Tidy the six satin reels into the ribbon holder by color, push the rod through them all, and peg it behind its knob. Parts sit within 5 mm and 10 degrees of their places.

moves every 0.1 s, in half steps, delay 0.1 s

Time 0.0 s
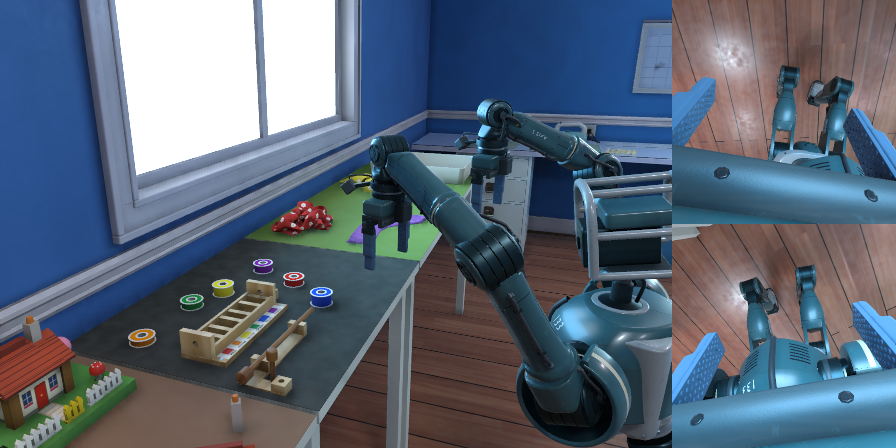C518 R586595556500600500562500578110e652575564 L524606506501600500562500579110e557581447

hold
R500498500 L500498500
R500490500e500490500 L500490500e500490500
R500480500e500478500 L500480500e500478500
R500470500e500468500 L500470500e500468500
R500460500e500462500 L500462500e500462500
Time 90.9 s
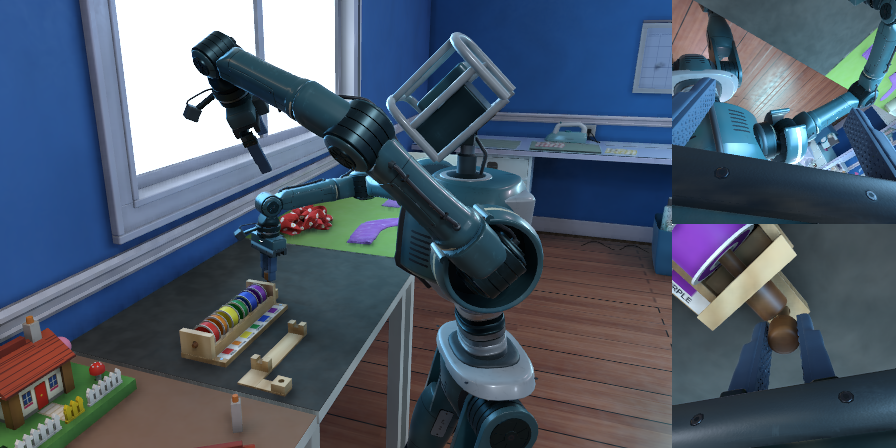C518 R450662612497600500434498575023e520600644 L464552516528583548486454588110e507535453

hold
hold
hold
R503498501
R503496501
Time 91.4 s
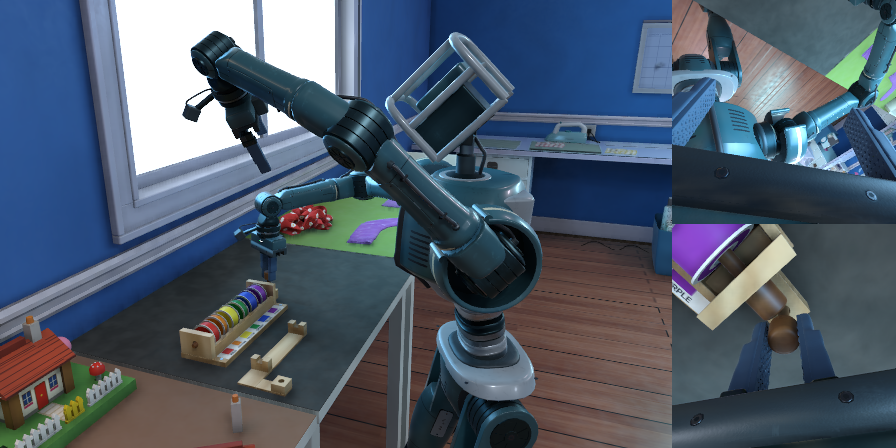C518 R450662612497600500434499575023e520600644 L464552516529583548486454588110e507535453

hold
hold
R500500500500500500500
hold
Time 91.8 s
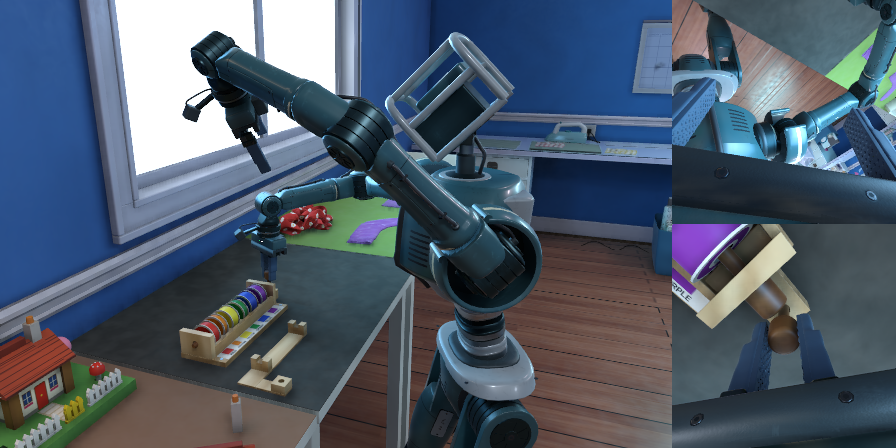C518 R451662612498600499434499575023e520600644 L464552516529583548486454588110e507535453

hold
hold
R500500500500500500528
hold
hold
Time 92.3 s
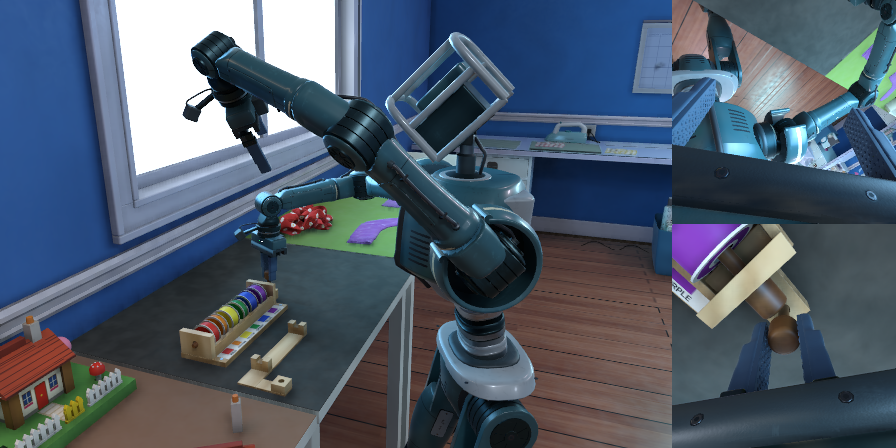C518 R451662612498600499434499575028e520600644 L464552516528583548486454588110e507535453

hold
hold
hold
hold
R502488499
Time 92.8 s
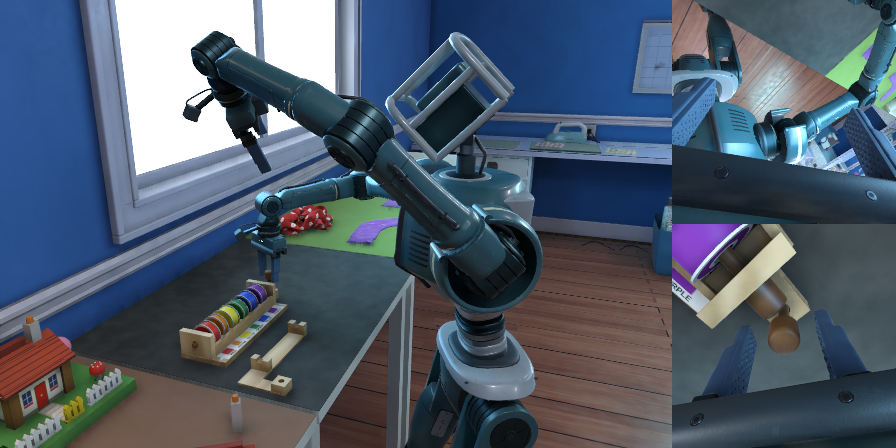C518 R451662612498600499434499575051e520600644 L464552516528583548486454588110e507535453

R502474499
R503454501
R505440502
R521430509
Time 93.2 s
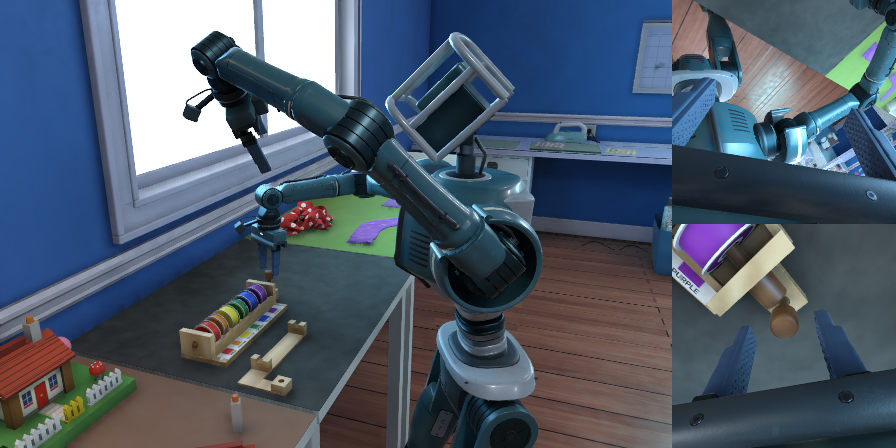C518 R451655612497600500434499575051e520599645 L464552516528583548486454588110e507535453

R542428516
R560434525
R565442527
R553458523
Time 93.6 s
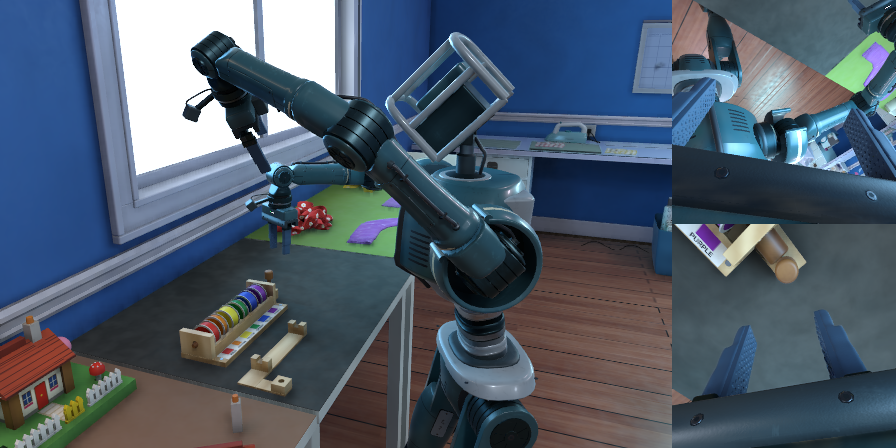C518 R460641616497600500434498575051e528594648 L464552516529583548486454588110e507535453

R535474515
R515488507
hold
hold
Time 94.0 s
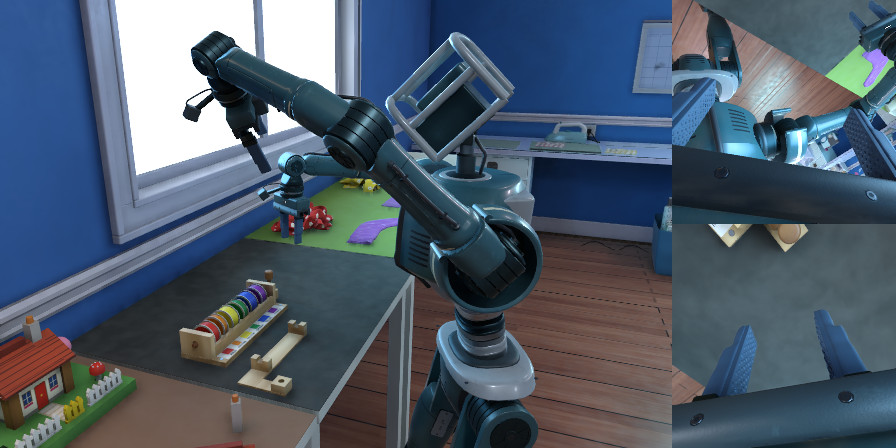C518 R467636619497600499434499575051e536591651 L464552516529583548486454588110e507535453

hold
hold
hold
hold
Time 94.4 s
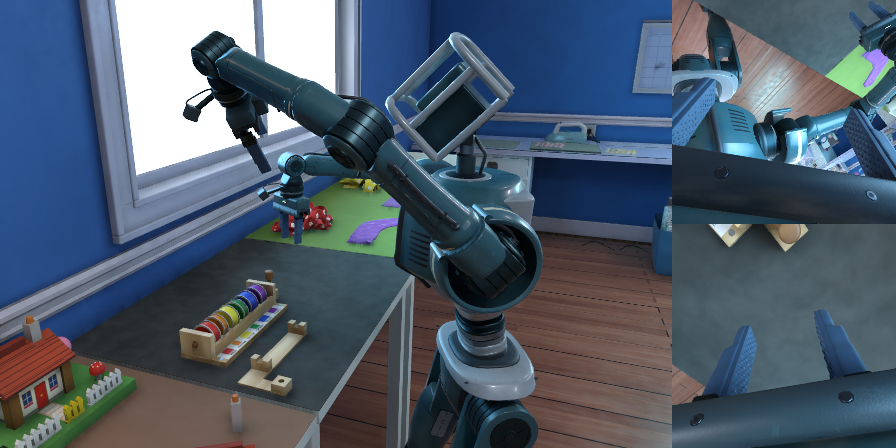C518 R467636619498600499434499575051e536591651 L464552516528583548486454588110e507535453

hold
hold
hold
hold
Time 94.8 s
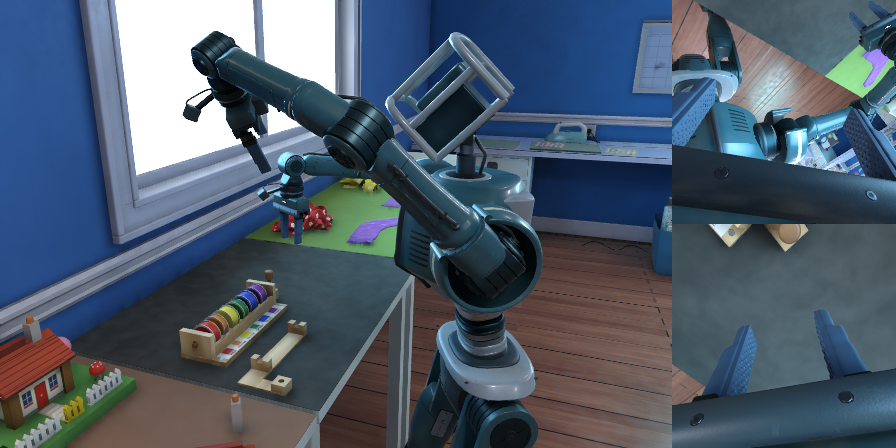C518 R467636619498600499434499575051e536591651 L464552516528583548486454588110e507535453

done
